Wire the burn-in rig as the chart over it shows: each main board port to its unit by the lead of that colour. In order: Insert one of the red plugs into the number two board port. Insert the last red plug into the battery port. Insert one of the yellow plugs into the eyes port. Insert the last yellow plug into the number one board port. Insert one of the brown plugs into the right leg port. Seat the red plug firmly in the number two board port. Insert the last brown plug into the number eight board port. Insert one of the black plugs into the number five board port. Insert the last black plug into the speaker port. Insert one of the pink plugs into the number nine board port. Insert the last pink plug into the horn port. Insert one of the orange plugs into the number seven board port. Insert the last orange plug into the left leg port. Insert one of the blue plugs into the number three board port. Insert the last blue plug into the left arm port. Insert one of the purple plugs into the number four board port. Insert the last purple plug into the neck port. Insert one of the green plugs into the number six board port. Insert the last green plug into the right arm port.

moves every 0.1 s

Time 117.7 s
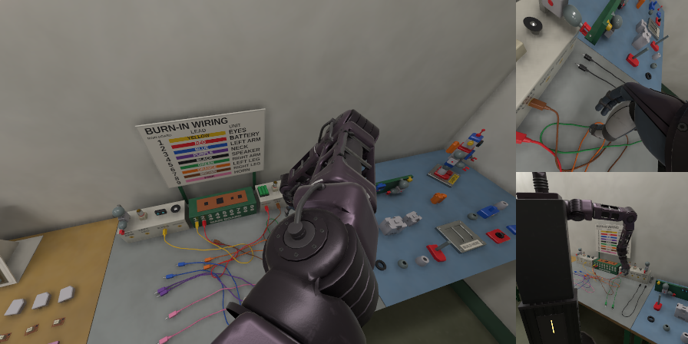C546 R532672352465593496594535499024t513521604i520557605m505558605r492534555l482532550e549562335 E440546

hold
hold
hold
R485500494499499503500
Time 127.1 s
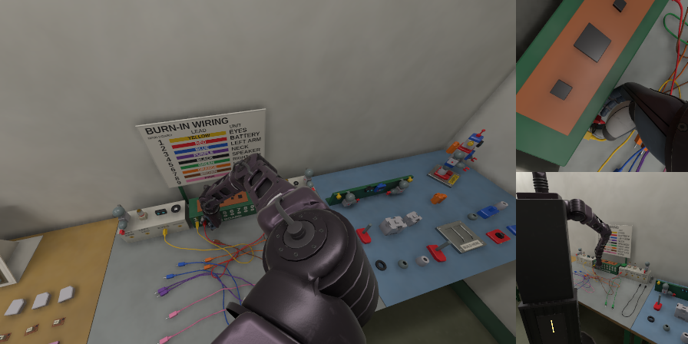C546 R443687352430571492571570506020t512523604i520555605m506556606r492535554l482533549e498591333 E440546

R518480480l500500501
R523474469r500499501l500500501
R522471461
R518473460
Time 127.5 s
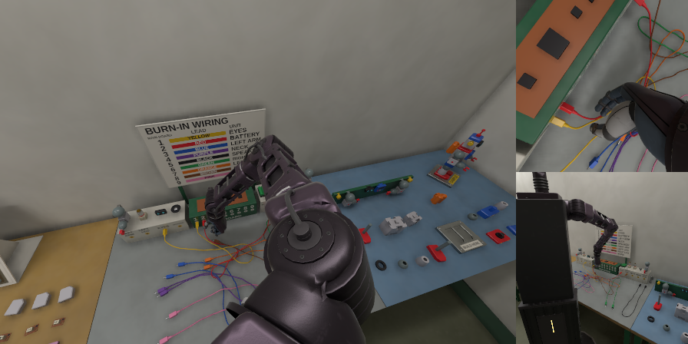C546 R450679342430571493571570506020t512523604i520555605m506556606r492534555l482533550e507581339 E440546

R512478464500500500500r500500501e517486506
R507485474e509490504
R503493486
hold
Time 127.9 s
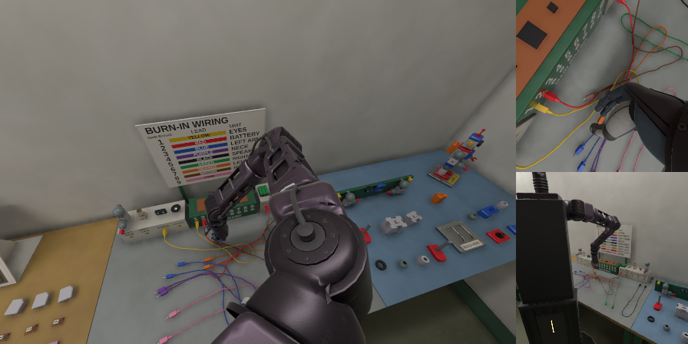C546 R454672332430571493571570506020t512523604i520555605m506556606r492534556l482533550e512577341 E440546

hold
hold
R501499499501494496500
R502499499503487491500
